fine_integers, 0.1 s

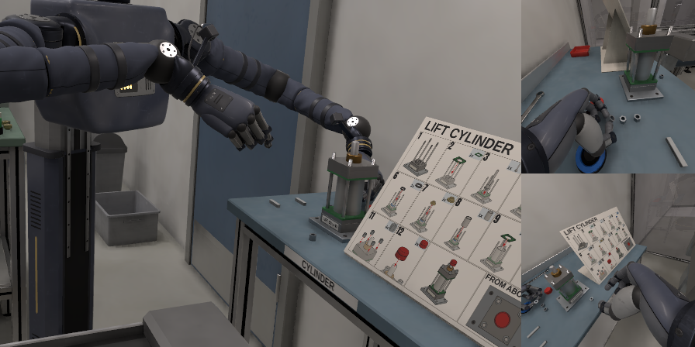R 495 -64 205, 12 69 -71, 99 -17 0, 12, tips 15 28 125, 15 66 126, 6 43 74, -10 40 66, -21 39 59. L 539 301 16, -10 -56 -83, -95 30 -9, 2, tips 17 -34 106, 18 -57 108, 6 -44 67, -10 -41 60, -21 -40 54. Base. Camera 1055 -956 427, -51 82 -26, 84 54 9
49461,-6405,20485,-19275,-16297,-8003,1184,1529,2800,12457,1543,6624,12600,611,4345,7407,-1002,4048,6604,-2100,3947,5944,53919,30144,1575,15358,-21654,5739,190,1740,-3367,10641,1837,-5705,10827,638,-4410,6693,-989,-4138,5994,-2105,-4007,5411,0,0,0

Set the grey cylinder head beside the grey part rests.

49474,-6398,20479,-19274,-16297,-8002,1170,1537,2755,12460,1497,6678,12595,601,4354,7427,-1006,4047,6616,-2070,3944,5939,53931,30150,458,15358,-21645,5733,52,1753,-3637,10512,1866,-5407,10660,635,-4421,6677,-1004,-4139,6013,-2142,-4054,5329,-8,0,-3
